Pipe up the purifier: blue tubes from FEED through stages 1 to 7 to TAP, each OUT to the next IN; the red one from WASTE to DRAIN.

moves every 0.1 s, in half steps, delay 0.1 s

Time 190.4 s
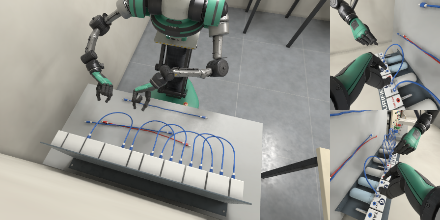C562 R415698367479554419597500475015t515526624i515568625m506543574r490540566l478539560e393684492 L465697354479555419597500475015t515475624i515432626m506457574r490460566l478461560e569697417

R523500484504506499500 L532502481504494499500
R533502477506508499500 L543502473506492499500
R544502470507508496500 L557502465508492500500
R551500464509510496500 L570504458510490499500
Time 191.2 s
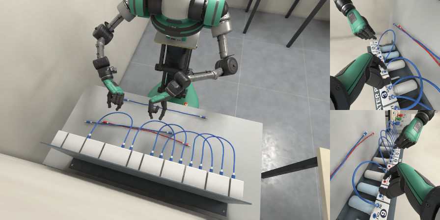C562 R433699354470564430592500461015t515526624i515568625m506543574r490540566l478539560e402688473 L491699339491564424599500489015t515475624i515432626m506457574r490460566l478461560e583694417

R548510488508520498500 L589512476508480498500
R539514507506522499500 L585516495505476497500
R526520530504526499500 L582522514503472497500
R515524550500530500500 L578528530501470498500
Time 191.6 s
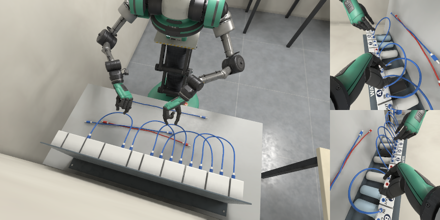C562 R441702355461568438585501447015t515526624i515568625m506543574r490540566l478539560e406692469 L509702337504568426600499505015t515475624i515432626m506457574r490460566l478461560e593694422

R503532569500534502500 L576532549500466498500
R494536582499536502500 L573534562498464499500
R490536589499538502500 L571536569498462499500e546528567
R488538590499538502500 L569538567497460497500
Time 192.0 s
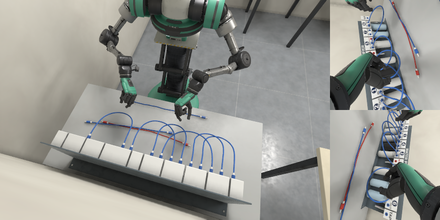C562 R440710373444566450567501426015t515526624i515568625m506543574r490540566l478539560e406698480 L527710351524567429595499532015t515475624i515432626m506457574r490460566l478461560e604699434

R490540581499538504500 L563540562497460497500
R489542571499540504500 L559540553497460497500
R490542560501540504500 L551542545499460496500
R490544550501540504500 L544542536499460494500
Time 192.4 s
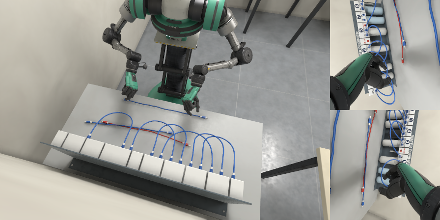C562 R437718388431565467545501411015t515526624i515568625m506543574r490540566l478539560e408704489 L539718361544565438583498556015t515475624i515432626m506457574r490460566l478461560e609703445

R488546536501540506500 L535544526499460494500
R488548528501540506500 L530546519499460494500
R490548519501538506500 L526548512499460496500
R492548517501538504500 L523546509499460496500
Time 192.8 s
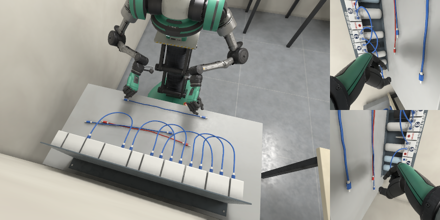C562 R435726394423562484522503402015t515526624i515568625m506543574r490540566l478539560e415710490 L545726365559563449567497574015t515475624i515432626m506457574r490460566l478461560e604709450

R489548515501540504500 L523546509499460494500
R489546515501540504500 L521544509499462494500
R491542515501536504500 L521540509499464496500
R493538512501530504500 L518536508499468496500
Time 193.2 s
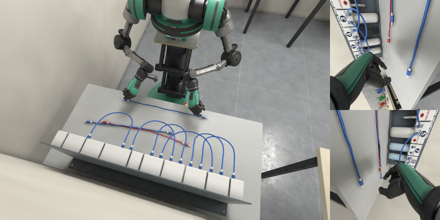C562 R433736398421560506495503400015t515526624i515568625m506543574r490540566l478539560e424715487 L551735367572561467544497590015t515475624i515432626m506457574r490460566l478461560e596714452

R494532510501526504500 L516530506499474496500
R494524508500522502500 L513524503499478496500
R495516505500516502500 L509516502500484498500
R497512505500510502500 L505512503500490500500
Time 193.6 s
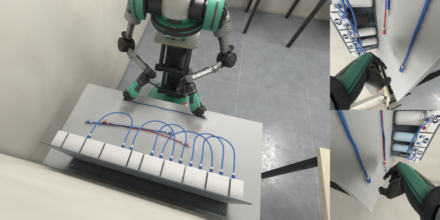C562 R431741400421559519479503402015t515526624i515568625m506543574r490540566l478539560e429717485 L554740369578559479529496596015t515475624i515432626m506457574r490460566l478461560e591717452

R499506502
L502502501500498500500
hold
hold
hold
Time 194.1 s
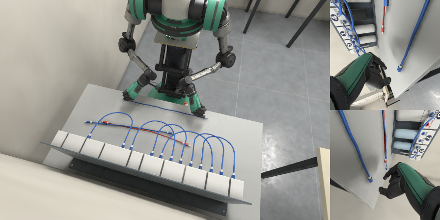C562 R431742400421558520477503403015t515526624i515568625m506543574r490540566l478539560e429717485 L554741369578559480527496596015t515475624i515432626m506457574r490460566l478461560e590717452

R500510500 L500508498
R500522500 L498520500
R500536502500498500500 L498536500
R500542500500496500500 L496544501
R499544502 L496544501
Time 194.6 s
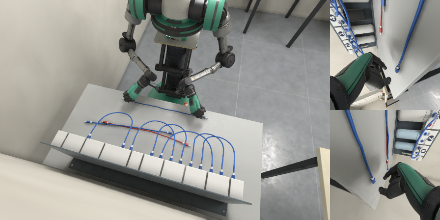C562 R431748400421558519478503402015t515526624i515568625m506543574r490540566l478539560e430718486 L554748369578559480527496596015t515475624i515432626m506457574r490460566l478461560e589718453

R500538502500498498500 L498538500
R500528502 L500528500
R500518500 L500518500
R500512500 L500512500
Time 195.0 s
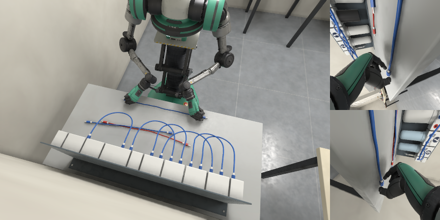C562 R431754401421559519479503402015t515526624i515568625m506543574r490540566l478539560e430718488 L554753369578559480527496596015t515475624i515432626m506457574r490460566l478461560e589718454

R500508500e495496497 L500508500
R500508500i500501500
Rt500499500 L500506500500500500500
hold
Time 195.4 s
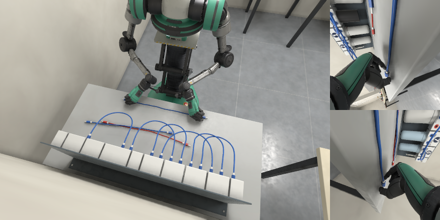C562 R431755401421559518479502402015t515526624i515568625m506543574r490540566l478539560e430718487 L553754369578559480527497596015t515475624i515432625m506457574r490460566l478461560e588718454

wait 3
R500504500t501502500i501499500 Lt500498500i500503500
Rt501504500i501497500 Lt500495500i500505500
Li501506500
Rt500504500i500496500 Lt500496500i501507500
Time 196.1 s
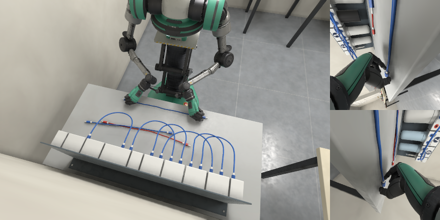C562 R431755400421559518479502402013t515527624i515567625m506543574r490540566l478539560e430718487 L553754369578559479527498596012t515472624i515434626m506457574r490460566l478461560e588718454

Rt500504500 Lt500496500i501508499
Rt500504500i500495500 Lt500496500i501509499
Rt501504500i501495500 Lt500496500i501510499
Rt500504500i501494500 Lt500496500
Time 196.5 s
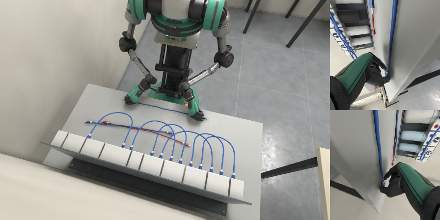C562 R431755400421559518479502402007t515532624i515566626m506543574r490540566l478539560e430718487 L553754368578559479527498596005t515467624i515437627m506456574r490460566l478461560e588718454

Rt500504500i501493499 Lt500499500
Rt500504500i501492499 Lt501495498i502511496m500500499r500500499l500500499
Rt500504500i501491499 Lt501490496i503516494m500500497r500500497l501500497
Rt500501500i501495499 Lt501486495i503519493
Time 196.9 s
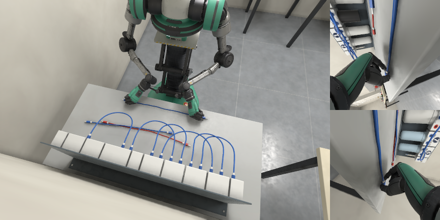C562 R431755400421559518479502402003t515536625i515565626m506543574r490540566l478539560e430718487 L553754368578559479527498596003t515466624i515439627m506456574r490460566l478461559e588718454

Rt501506498i502490497m500500499r500500499l501501499 Lm500500497r500500497l501499497
Rt501511496i502485495m500500497r500500497l501500497 Li503517494m500500497r500500497l501499497
Rt502513495i503482494l501500497 Lm500500497r500500497
Rm500500497r500500497l501500497 Lm500500497r500500497l500500498
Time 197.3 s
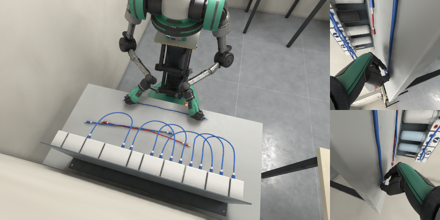C562 R431755400421559518479502402001t515537624i515563626m506543572r490540564l479539558e430718487 L553754368578559479527498596002t515465624i515440626m506456570r490460561l479460555e588718454

Rt501513495i503482494m500500497r500500497l501501497
Rm500500497 Lm500500497r500499497l500500498
Rm500500497r500500497l500500498
Rt502516495i504479493m500500497l500500498 L501506504t502484495i504520493m500500497l500499498
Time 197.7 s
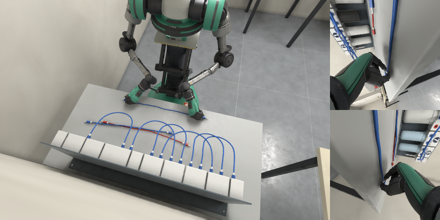C562 R431755400421559518479502402001t515538624i515563626m506544568r490540560l479540554e430718487 L553754368578559479527498596002t515465624i515440626m507456566r490459558l479460552e588718454

R499498504t503524490i505471488m500500497r500501497l500500498 L501498504t503475490i505528488r500499499l500499499
R499488504t503526489i506470487m500500497l500501498 L501490504t503474489i505530486m500499498
R500474502502496500500t503526488i505470486m500500497r500501498 L499476502502504500500t503474489i505530486m500499498r499499499l500499499
R501460498500494500500t503524490i504474489m500501498r500501498l500501499 L496462499502508500500t503476490i504526488r499499499
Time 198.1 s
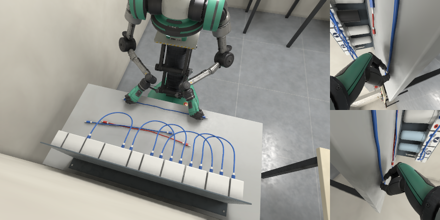C562 R431753401421559518480503402000t516537624i515561626m506544565r490541558l479540552e429718487 L553752369578559479528497596002t516465624i516442626m507455563r490459557l478459551e589718454

R501450496500488500500t501516494i503483494m500501498l500501499 L491452498500512502500t501484494i502518493l500499499
R500446494501484498500t499513496i502487496r500501499 L487446497500516502500t500487496i502514496r500499499e522488488
R502442491501478498500m500501499r499501499 L483442496500522502500r500499499
R504440491500474498500t499513495r499502499 L478440495502528501500
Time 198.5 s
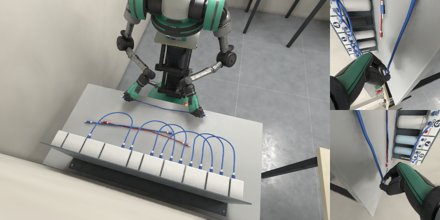C562 R431742399420560509491504400001t516537625i515561626m506545563r490542556l478541551e425716488 L551742368575559471539497592003t516466624i516442626m507455563r490457556l478458550e593716452

R505442488499468496500 L476442494503532503500i503514495
R503446489499466496500 L474448494501536504500
R503450487499464496500t499515495i502485495 L472450495501538504500
R503450487499464496500t500518494i503482494 L472452495501538504500t500484494i502515494
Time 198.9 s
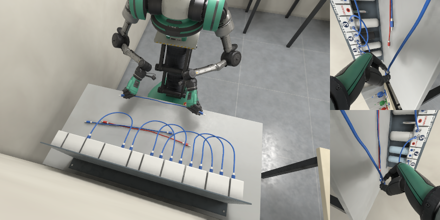C562 R432730395422562488518503402002t516537624i515561626m506545562r489543556l478542551e417711491 L544729366563562452563497578003t516466624i517442626m507455563r490457556l478458550e599712451

R505450486501462496500t499515495i502485495 L471450493501536506500t500486495i501513495
R504450484501462496500t500518493i503482493e453462510 L471452491503538505500t501483494i502516494
R504452483499464496500t500520492i504479492e454458507 L467452490503538503500t501480493i503519492
R503454481499464496500t500523490i504477491e458460504 L460454489503538503500t501478492i503522491
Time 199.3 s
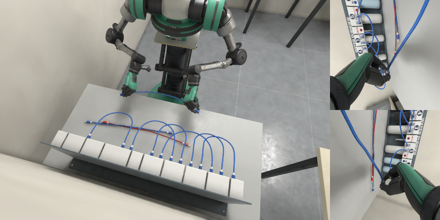C562 R434720391430564468543502410001t516537624i516561626m506545562r489543556l478542551e408704493 L537720364547564439581497559002t516466624i518442626m507455563r490457556l478458550e605707447

R504456476501464496500t501526488i505475489e463462501 L452454489503538503500t501475490i503525489
R505458472501464496500t501528487i505472487 L445458487503538503500t502473488i500527487
R506456466501462496500 L438458485503538503500t506473488i496528486
R505462464501462498500 L432462484503538503500t510473488i502528486
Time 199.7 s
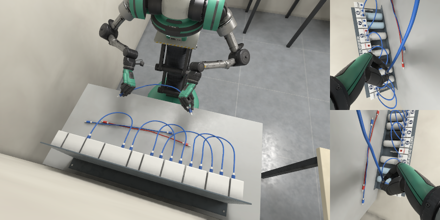C562 R436711384442566452565502424000t516538624i516561626m506545562r489543556l478542551e401697492 L524711361528566430594498535001t513465624i517442626m507455563r490457556l478458550e604703440

R505460462501462498500 L428460483503538503500
R507462461503464495500 L427462481503536503500
R507464463503466495500 L432464482503534503500t502472487i505527487
R506470467501470496500 L440470484502532501500
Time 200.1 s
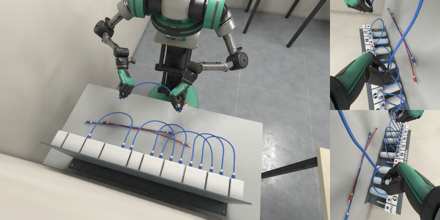C562 R437705377455568442580502440000t516538624i516561626m506545562r489543556l478542551e397690487 L511705357511567427599499514001t520464624i516442626m507455563r490457556l478458550e598700431

R505476472501474498500 L450474488502528501500t498473488
R503478479501480498500 L460478489502522501500
R504482484501486498500 L471484493502514501500
R502488491500490498500t502524489i504475489 L483490496500510502500
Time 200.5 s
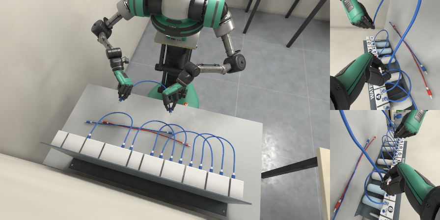C562 R438700372465569437588501453000t516538624i516561626m506545562r489543556l478542551e396687484 L502700355500569427600499498001t519464624i516442626m507455563r490457556l478458550e593697425

R501496496t500516494i502483494 L491494498t497480492i503521491
R500498498t500512496i502487496 Lt496488496i501513495
Li501513495
Rt500513495 L500500502t499487496
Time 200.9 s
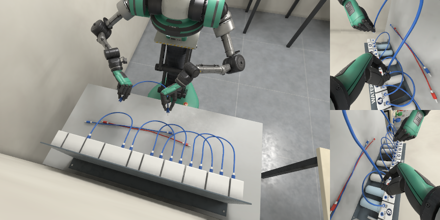C562 R438700371467569436589500455002t516536624i515561626m506545562r489543556l478542551e396686483 L501700355497569427600500496002t516465624i516442626m507455563r490457556l478458550e593697424

Rt500514495
B501499500
B506497500
B514492500
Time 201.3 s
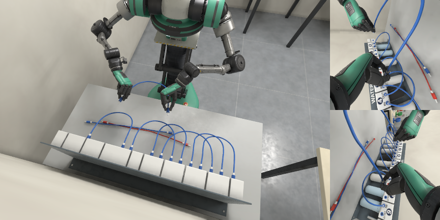C562 R438699371467569436589500455001t516537624i515561626m506545562r489543556l478542551e396686482 L500699355497569427600500496002t516466624i516442626m507455563r490457556l478458550e592697424

B523486500
B530481500
B535479500
B538478500
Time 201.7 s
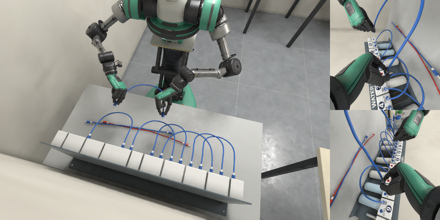C562 R428700362467569436589500454001t516537624i515561626m506545562r489543556l478542551e386686473 L491700345497569427600500496002t516466624i516442626m507455563r490457556l478458550e583697414

B538477501
B536478501
B531481500
B525485500
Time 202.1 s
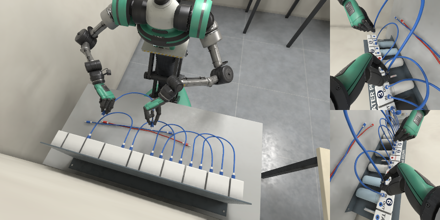C562 R416700349467569436589500455001t516537624i515561626m506545562r489543556l478542551e374686461 L478700333498569427600499496002t516466624i516442626m507455563r490457556l478458550e571697402

B517490500
hold
hold
hold
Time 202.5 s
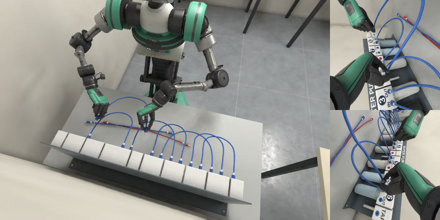C562 R413700345467569436589500455001t516537624i515561626m506545562r489543556l478542551e371686457 L475700329498569428600499496002t516466624i516442626m507455563r490457556l478458550e567697399

hold
hold
hold
hold
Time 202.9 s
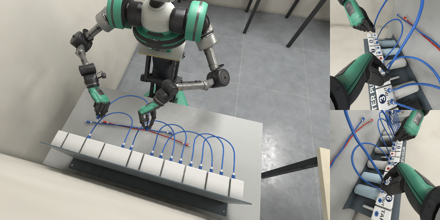C562 R413700346467569436589500455001t516537624i515561626m506545562r489543556l478542551e371686458 L475700329498569427600499496002t516466624i516442626m507455563r490457556l478458550e567697399

hold
hold
R496500501500498500500 L490500502500502500500
R489502497500496500500 L473502501500504500500
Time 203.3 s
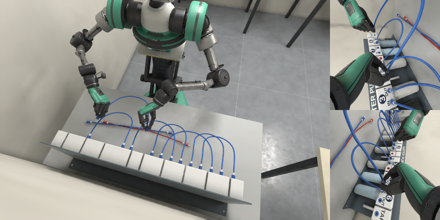C562 R413700346467569435589500455001t516537624i515561626m506545562r489543556l478542551e371686458 L475700330497569427600500496002t516466624i516442626m507455563r490457556l478458550e567697399

R480506493500494500500 L451504500500506500500
R473506490502492500500 L431506503502510500500
R465510490502488500500 L412506503502512500500t500485495i502512496
R460508489501486498500 L402508504502514500500
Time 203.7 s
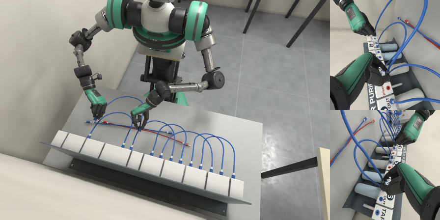C562 R408701344471570434592501460001t516537624i515561626m506545562r489543556l478542551e369685459 L462701330493569428599499490002t516466624i516442626m507455563r490457556l478458550e557697395

R458510490500484498500 L396508504502516501500t500484494i502514495
R459510485500486500500 L398508503502516501500t501481493i503517494
R462514479502486500500 L403508493500514502500t501479492i503520493
R464514470502488500500 L413510483500512502500t501477490i504523490
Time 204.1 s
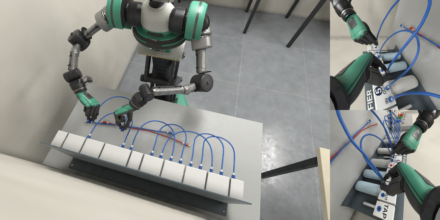C562 R400704341479570432595500470001t516537624i515561626m506545562r489543556l478542551e369684458 L441703330486570431598500480002t516465624i516442626m507455563r490457556l478458550e541695391

R467512461502492500500 L431512470500510500500t502474489i505525489
R475512457500496500500 L450510463500506500500t502472487i505528487
R484508461 L472508464t503472487
R493506471 L488506470500502502500
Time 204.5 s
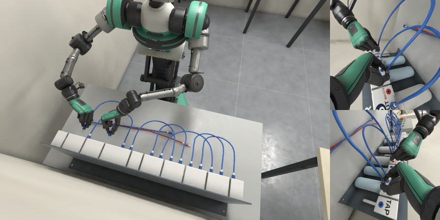C562 R394706332482571431597499474001t516537624i515561626m506545562r489543556l478542551e373685451 L429706322483571432597499475001t515464624i517442626m507455563r490457556l478458550e530691388

R498500484500500502500 L498502484t503476489i504525489
Lt502484494i502517494
R500498500 L500498500t501487496i501513496
hold
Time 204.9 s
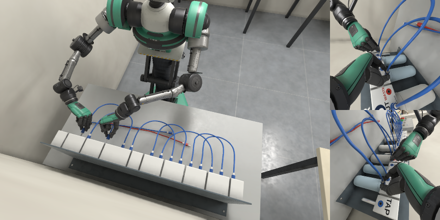C562 R394706331482571432597500474001t516537624i515561626m506545562r489543556l478542551e374685448 L429706321482571432597500474002t515465624i516441626m507455563r490457556l478458550e529690388

Li502514495
hold
hold
hold
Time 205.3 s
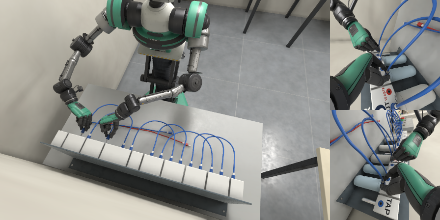C562 R394707331482571432597500474001t516537624i515561626m506545562r489543556l478542551e374685448 L429706321482571432597500474002t515465624i516442626m507455563r490457556l478458550e529690388

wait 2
R497500497494498501500 L497500495498500500500
R496500493488494503500 L495500489
R495502489488494503500 L492500485498502500500
R495500487490496502500 L492498485498502500500
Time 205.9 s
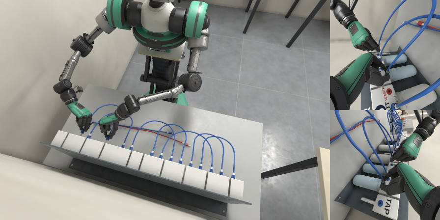C562 R393706330483567428597500477001t516537624i515561626m506545562r489543556l478542551e374686449 L428706319482570431597500474002t515465624i516442626m507455563r490457556l478458550e527689388

R495500487 L495498487
R497500488 L497500488
R499498488 L499500488
R500500490 L498498490
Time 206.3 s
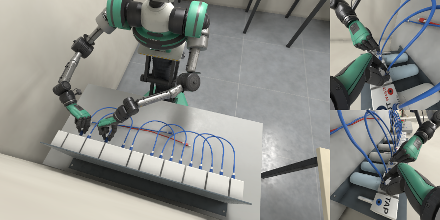C562 R393707327483565426598500478001t516537624i515561626m506545562r489543556l478542551e375687447 L427706316481570431596500474002t515465624i516442626m507455563r490457556l478458550e526688387

R498498492t499516494i502486495 Lt501484494
Rt499518493i503483494 Lt501481493i503517494
Rt499521492i503480493 Lt502479491i504520492
Rt500523490i504478491 L500502494t502477490i504523490
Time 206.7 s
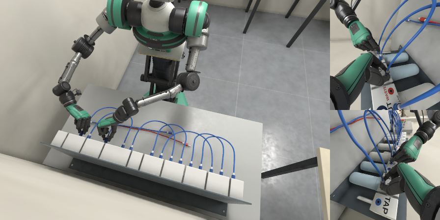C562 R393706326483565426598500478001t516537624i515561626m506545562r489543556l478542551e376687446 L427706316481570431596500473002t516465624i516441626m507455563r490457556l478458550e525687387

Rt500526488i504475489 Lt502475489i504525489
Rt500528487i505472488 Lt501473488i502528487
hold
hold
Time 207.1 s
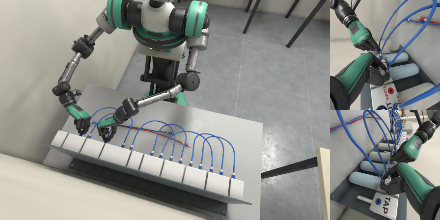C562 R392706326483565426597500478000t516538624i519561626m506545562r489543556l478542551e376687446 L427706316481570431596500473001t517464624i516442626m507455563r490457556l478458550e525687387

Rt502527487i503472487
hold
hold
R496502491500496500500 L499502488500504500500
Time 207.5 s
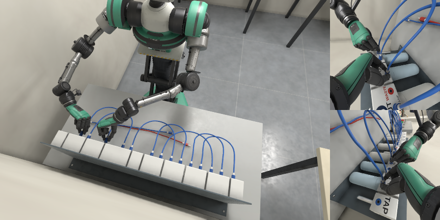C562 R393706326483565426598500478000t516538624i515561626m506545562r489543556l478542551e376687446 L427706316481570431596500473001t517464624i516442626m507455563r490457556l478458550e525687387

R492504484500492500500t502530485i506468485 L501502481500510500500t502469485i506531484
R486504477500488500500t502531484i507467484 L503502470498516500500t502468484i506532483
R484506471500486500500t501531484 L503504462498518500500
R484508469500486500500 L500508461500520500500i506533483
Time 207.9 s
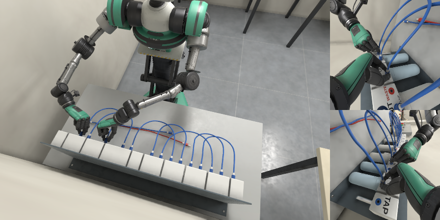C562 R392707325488565425599500485000t518539623i515561626m506545562r489543556l478542551e378686442 L427706314475569432594500465000t518463623i517441626m507455563r490457556l478458550e524685386

R482506468498488500500 L502506458500518500500t500471486i506535481
R481506466498490500500t501529485i507466483 L502508458500514500500
R482506468500492500500 L502508458499510502500
R484508469500494500500 L503510462498508500500
